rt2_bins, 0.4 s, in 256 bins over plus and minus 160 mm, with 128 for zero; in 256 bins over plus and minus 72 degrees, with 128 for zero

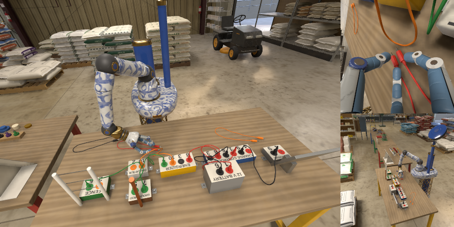R 418 -23 39, 12 80 -59, -8 -59 -81, 29, tips 0 -22 147, 19 12 147, -19 11 146. Base. Camera 1033 42 714, -80 8 -60, 15 99 -6

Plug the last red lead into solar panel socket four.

0 129 137 113 128 128 128 203 128 128 128 128 128 128 128 128 128 128 128 128
